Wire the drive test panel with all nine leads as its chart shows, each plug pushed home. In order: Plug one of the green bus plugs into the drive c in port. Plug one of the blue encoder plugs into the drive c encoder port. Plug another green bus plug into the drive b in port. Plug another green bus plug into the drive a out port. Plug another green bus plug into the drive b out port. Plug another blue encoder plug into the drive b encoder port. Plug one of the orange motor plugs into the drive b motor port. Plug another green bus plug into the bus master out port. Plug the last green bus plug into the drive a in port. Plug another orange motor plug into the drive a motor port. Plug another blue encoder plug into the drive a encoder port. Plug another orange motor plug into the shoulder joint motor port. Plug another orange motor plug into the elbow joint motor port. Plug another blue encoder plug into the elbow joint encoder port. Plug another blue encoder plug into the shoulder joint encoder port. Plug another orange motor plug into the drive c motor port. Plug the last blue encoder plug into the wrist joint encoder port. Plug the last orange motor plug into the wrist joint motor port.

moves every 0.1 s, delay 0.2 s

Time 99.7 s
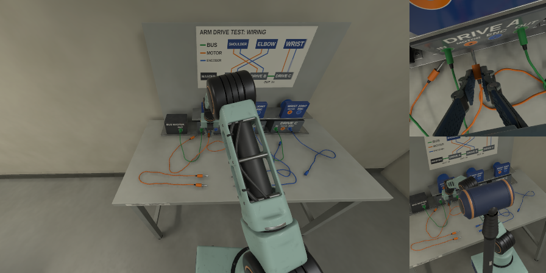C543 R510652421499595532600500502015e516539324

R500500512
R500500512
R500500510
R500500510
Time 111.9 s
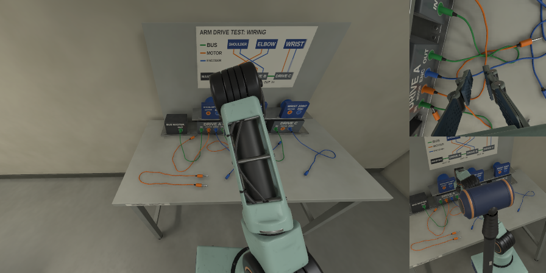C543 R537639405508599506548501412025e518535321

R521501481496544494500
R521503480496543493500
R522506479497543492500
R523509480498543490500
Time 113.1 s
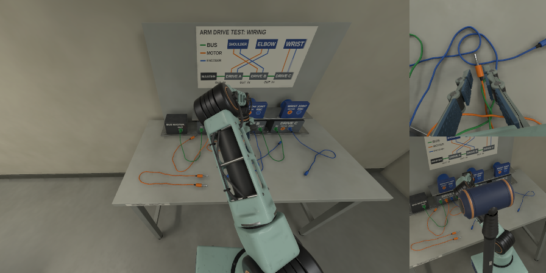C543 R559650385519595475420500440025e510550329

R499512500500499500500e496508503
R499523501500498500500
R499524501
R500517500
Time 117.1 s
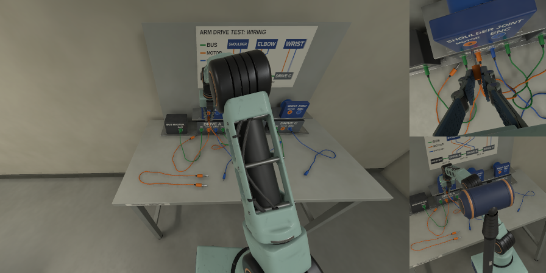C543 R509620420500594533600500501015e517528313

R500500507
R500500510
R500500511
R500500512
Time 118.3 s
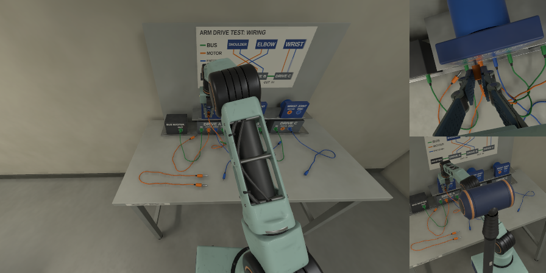C543 R509620429499595531600500502015e517536322

R500500512
R500500509
hold
R500501504
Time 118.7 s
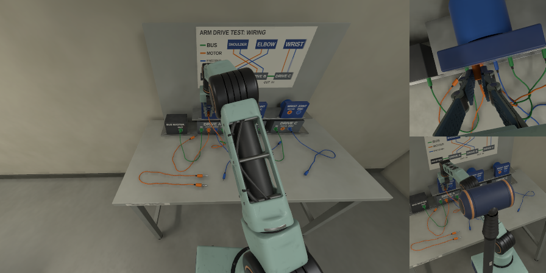C543 R509620432499595532600500502015e517538324

R500501500
hold
R500500500
hold
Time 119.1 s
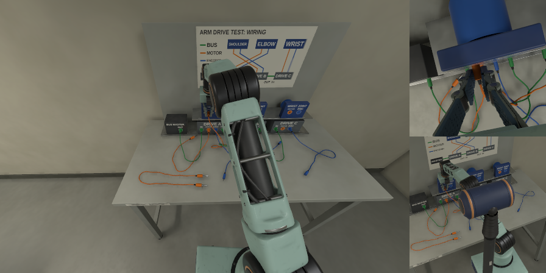C543 R509620431499594533600500502015e517537322

hold
R500500500500500500510
hold
hold
hold
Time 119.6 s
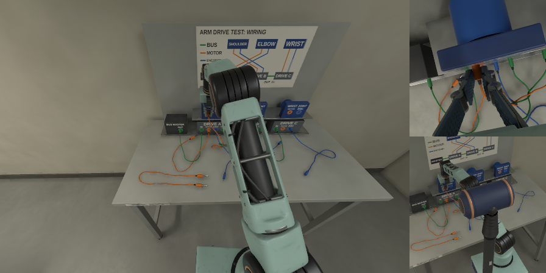C543 R509620431499594533600500502021e517537322

R500497497
R499491491
R493483482499504500500
R483476471498511500500
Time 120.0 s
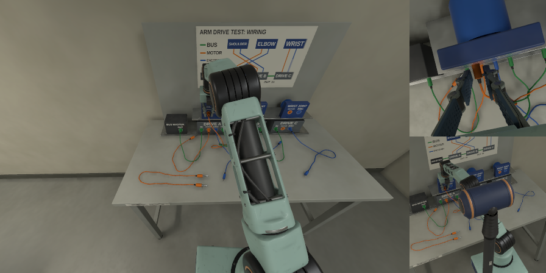C543 R509619430499594533600500502025e517536321

R472476465498520500500
R463482464497530501500
R456492467497536501500
R453501472499537499500
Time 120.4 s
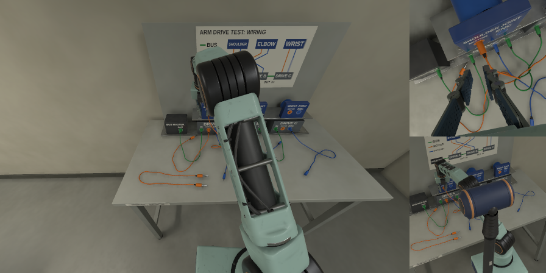C543 R500609417505595531598501479025e512528312

R454510475500534498500
R457517479501529498500
R468520486501521499500
R481520492
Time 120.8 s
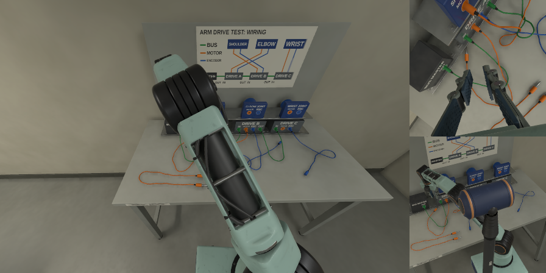C543 R480611405521595523574500433025e495533307

R494515497500503500500
hold
R499502499
hold
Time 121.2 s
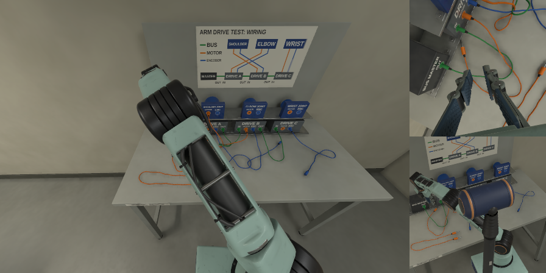C543 R473618402525595520564500423025e487539307

hold
B504498500
B513491500
B523484500
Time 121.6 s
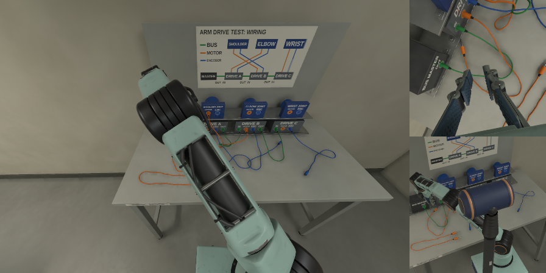C543 R473618402524595520564500423025e487539307

B526482500
R501500501 B521486500
hold
hold
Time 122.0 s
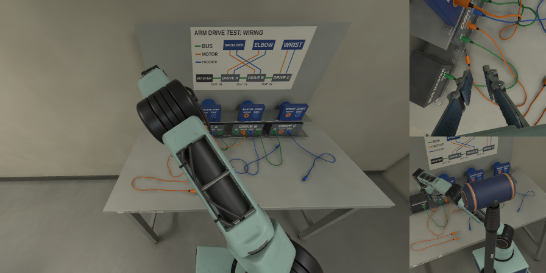C543 R473618402524595520564500423025e486539305

hold
hold
hold
hold
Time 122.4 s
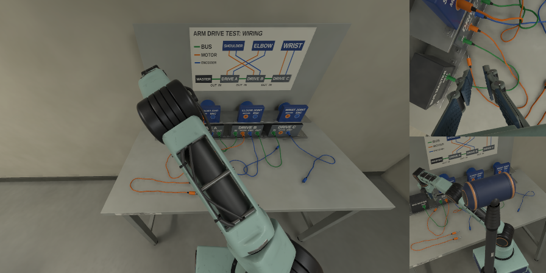C543 R473618402524595520564500423025e488539307

R500499500
R500495502
R500491507
R500492521
R500497534
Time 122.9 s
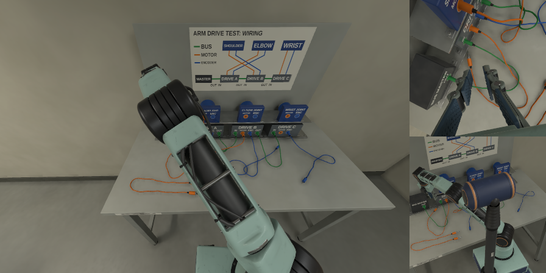C543 R473616403524595520564500423025e488539307

R501507529
R501512516
R500507505
hold
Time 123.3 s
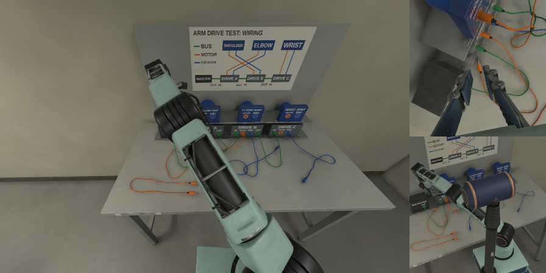C543 R473617413525595519564499423025e489550317

R499500500
hold
R500501499
R501502492
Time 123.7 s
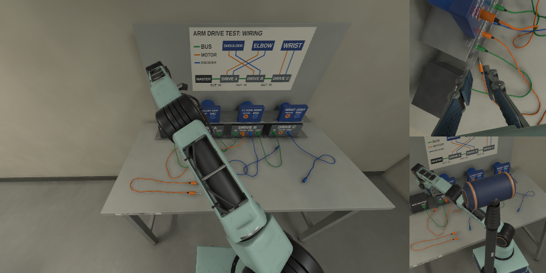C543 R473618414524595520564500423025e489552319

R501504485
R500514479
R501526480500501500500
R501539500500502500500
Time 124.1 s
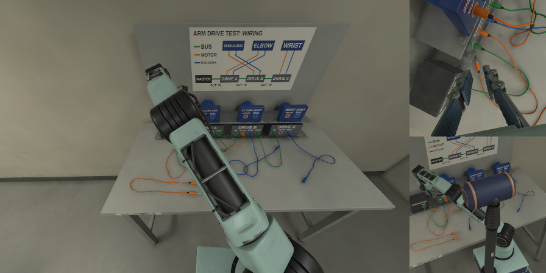C543 R473620410524595520564500423025e488548315

R500548520500502500500
R500554523
R500550515501501500500
R500536507
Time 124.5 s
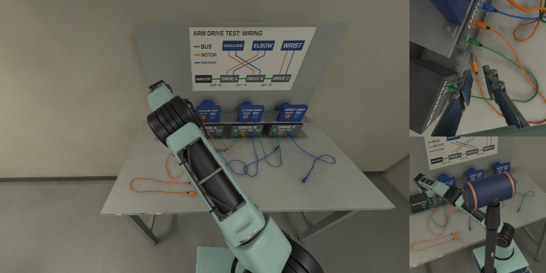C543 R473638411525595519562500422025e486551316

R499523503
R500510501
R500503500
hold
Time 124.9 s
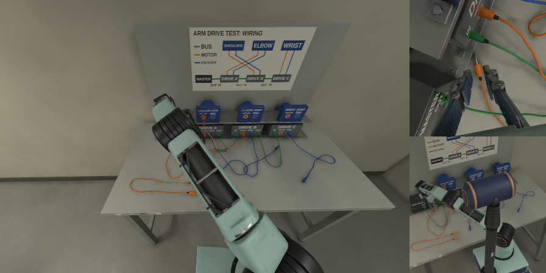C543 R473652415525595520561500421025e484562321

hold
R499508500499499500500
R499516500
R500519500
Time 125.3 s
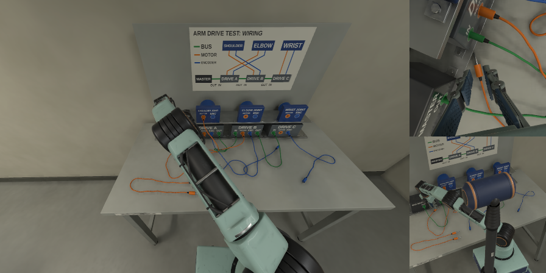C543 R473653415525595520562501421025e484562321

R500515500
R500511500
R500508500500500500475
R500505500
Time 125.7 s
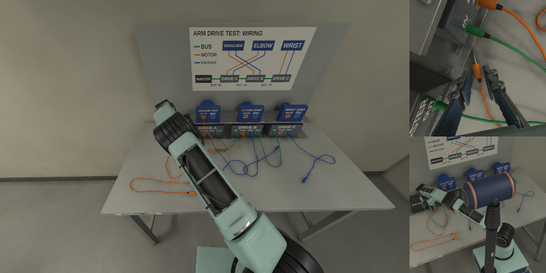C543 R473660415525595520562500422025e484566322

hold
R501501500
hold
hold
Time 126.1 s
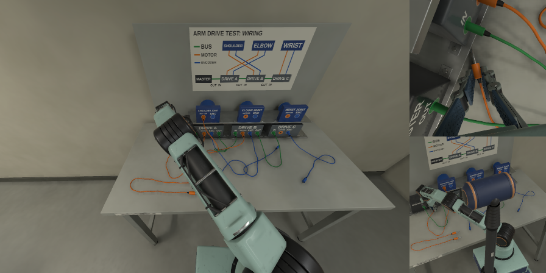C543 R473662415525595520562500422015e484567323

R500501500
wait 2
R500493500
R500482500
R501465498
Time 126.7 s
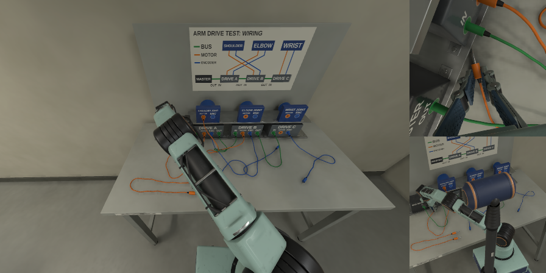C543 R473661415525595519562500422015e484567323

R502452496
R503444493
R504440490
R508440485499498500500
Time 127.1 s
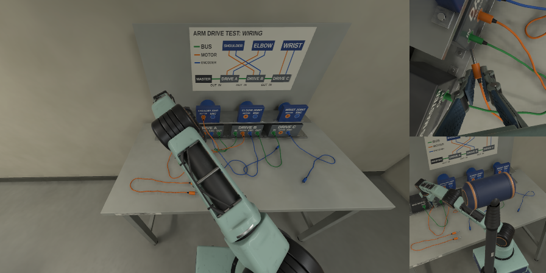C543 R474645413525595520562500422015e485559320

R512442481499496500500
R517446476499495500500
R522450473498493500500
R529457470498490500500
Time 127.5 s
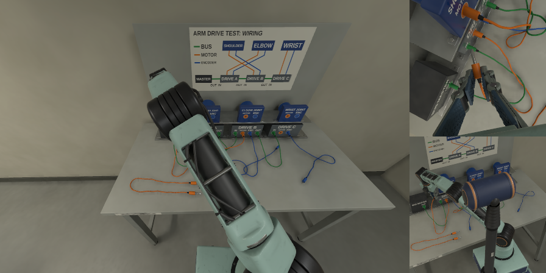C543 R478619406523595521566501425015e490542311

R537464468498488500500e529458462
R543473468498487500500
R548482470498487500500
R554492474498486500500
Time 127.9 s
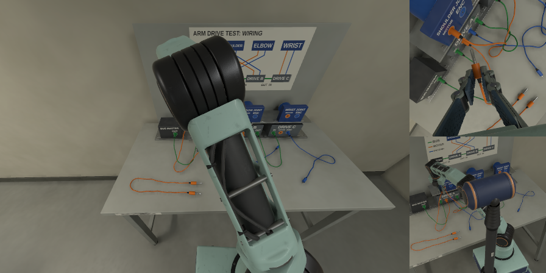C543 R492601393519596523577500436015e501522296

R556499479499485500500
R556506486499485500500
R557510492499485499500
R558515499500484499500
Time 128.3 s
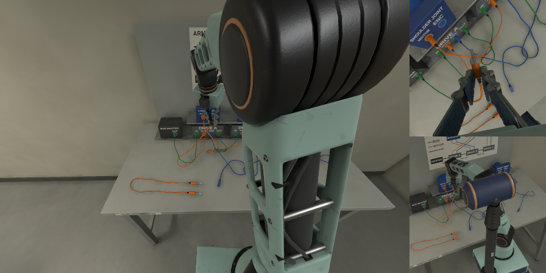C543 R515599382512596526589501455015e518510281

R558518505501484500500
R556521513501485500500
R552522521501486499500
R547522531501487498500
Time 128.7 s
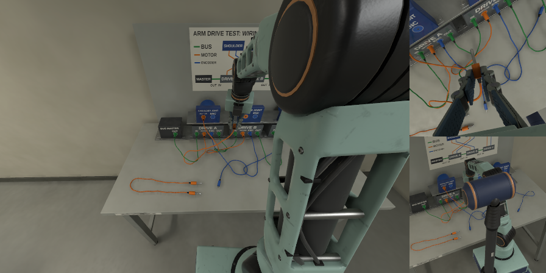C543 R541606383506596528597501477015e528508280

R541522537502488499500
R531521542502490499500
R520517543502493499500e507525542
R509512535
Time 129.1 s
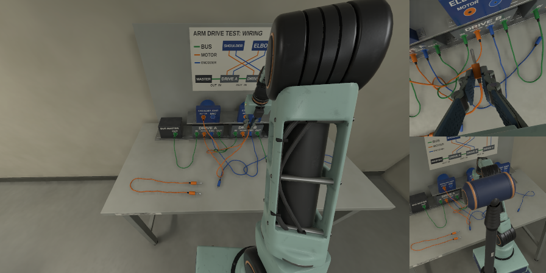C543 R560616396501595530600500496015e533514296

R502507523
R499501511
hold
hold
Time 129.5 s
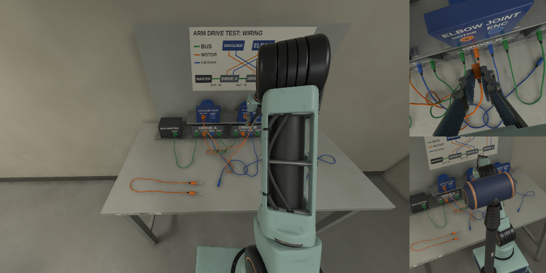C543 R565620409500595531600500501015e535523310

hold
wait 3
R499500500
hold
hold
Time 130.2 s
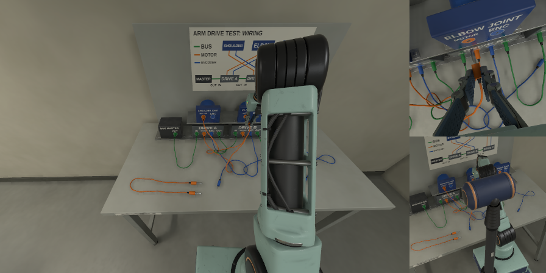C543 R564620410500595532600500501015e535523311

hold
R500499504500499501500
R500499509
R500500512
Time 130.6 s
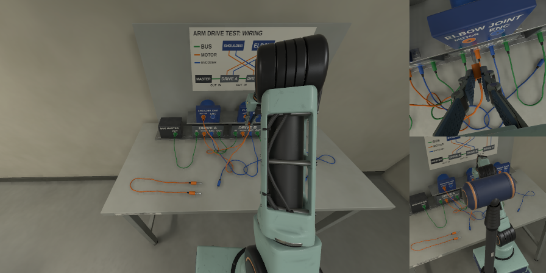C543 R564620410500595532600500501015e535523311

R500500513
R500499513
R500500512
R499500510
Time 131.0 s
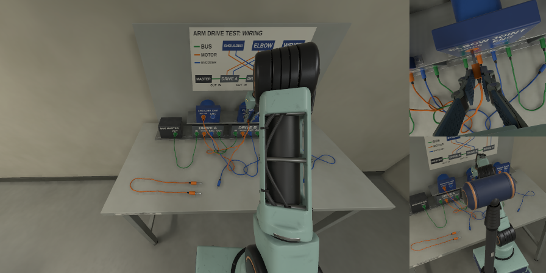C543 R564620415499595531600501502015e536526314

R499500510
R500500509
R500500508
R499500510
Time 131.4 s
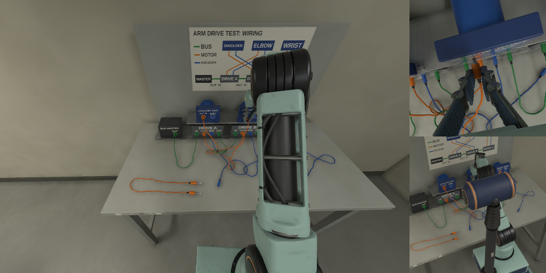C543 R564620419499595531600501501015e536529318

R499500512
R499500514
R499500512
R499500509
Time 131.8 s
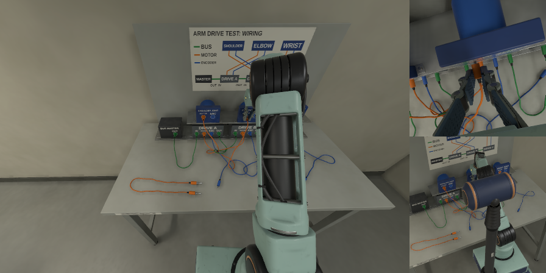C543 R564620421499595530600501501015e536530319

R499500507
R500500503
R500500500
R499500499
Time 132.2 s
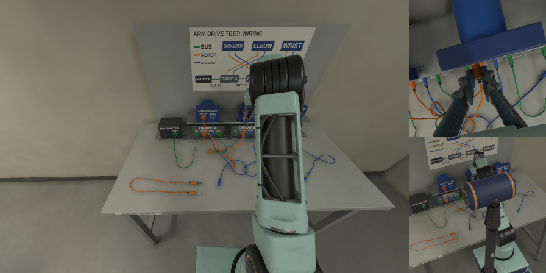C543 R564620422499595530600501501015e537532321

hold
hold
R500500499500500500510
hold
